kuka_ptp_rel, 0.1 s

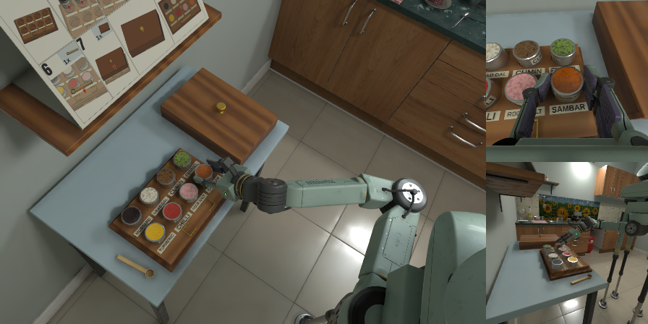R joints 106 85 -85 135 -134 62 57, 679 -283 833, 76 -28 -58, -34 -94 0, 51. Torso joints 543. Base. Camera 535 190 1775, 5 -50 -86, -94 -32 13

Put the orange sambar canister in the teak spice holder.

PTP_REL {A1 0.02, A2 -0.22, A3 -0.31, A4 0.00, A5 -0.38, A6 -0.07, A7 0.02}
GRIP(42.1)
